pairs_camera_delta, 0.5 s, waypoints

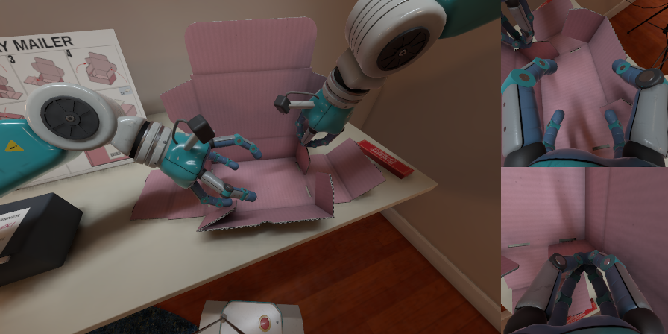R 125 -60 374, -11 41 90, 63 -68 38, 0, tips 0 -5 123, 5 0 123, 0 5 123, -6 0 124. L -18 21 297, 80 36 49, 32 44 -84, 89, tips 0 51 123, 51 0 123, 0 -51 123, -51 0 124. Base. Head 2 46. Camera 312, -3 -69 -72

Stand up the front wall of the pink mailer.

R: position x=+0 y=+4 z=+4 rotation rx=-0.4 ry=+0.1 rz=-0.1 thumb thumb_x=+0 thumb_y=+27 thumb_z=-22 index index_x=-37 index_y=+0 index_z=-37 middle middle_x=+0 middle_y=-36 middle_z=-36 ring ring_x=+38 ring_y=+0 ring_z=-37 | L: position x=-44 y=-66 z=+7 rotation rx=-8.2 ry=+1.8 rz=-8.0 grip=+1 thumb thumb_x=+0 thumb_y=+0 thumb_z=+0 index index_x=+0 index_y=+0 index_z=+0 middle middle_x=+0 middle_y=+0 middle_z=+0 ring ring_x=+0 ring_y=+0 ring_z=+0 | base forward=+0 left=+0 turn_left=+0.0
